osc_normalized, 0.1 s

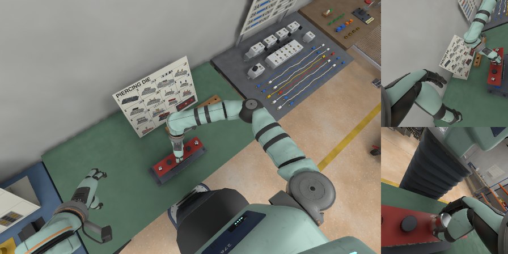R 382 -55 1004, 0 -1 -100, -82 58 -1, 26, tips 13 19 104, 20 58 106, 6 59 105. L 380 225 1290, 0 0 -100, -87 50 0, 66, tips 12 0 104, 20 -79 105, 5 -79 105. Base. Camera 244 64 1844, 24 -27 -93, -60 -80 8

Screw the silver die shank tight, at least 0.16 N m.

[0.000, 0.001, 0.004, -0.006, -0.006, -0.309, 0.71, -0.008, -0.019, 0.007, 0.005, 0.018, 0.005, 0.001, 0.014, 0.006, 0.000, 0.000, 0.000, 0.000, 0.000, 0.000, -0.63, 0.000, 0.000, 0.000, 0.000, 0.000, 0.000, 0.000, 0.000, 0.000, 0.000, 0.000, 0.000]
